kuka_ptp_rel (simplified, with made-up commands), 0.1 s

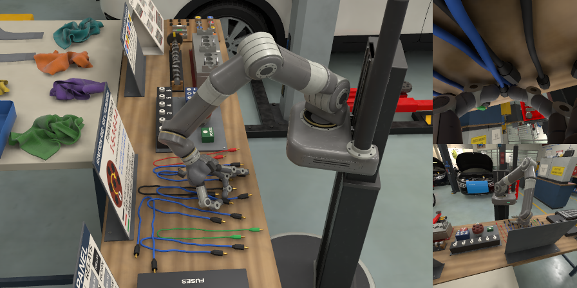R joints -52 51 -33 110 21 86 77, 346 246 6, -61 10 -79, -34 -93 14, 12, tips 0 -20 158, 30 124 158, 0 15 161, -30 124 158. Torso joints 812. Base. Camera 198 1501 1171, 11 -79 -60, -99 -17 3

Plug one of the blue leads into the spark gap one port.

GRIP(0.0)
SET_thumb({thumb_x 0.0, thumb_y 3.8, thumb_z -2.4})
SET_index({index_x 0.0, index_y -3.1, index_z 3.1})
SET_middle({middle_x 0.0, middle_y -6.3, middle_z -5.3})
SET_ring({ring_x 0.0, ring_y -4.1, ring_z 3.1})
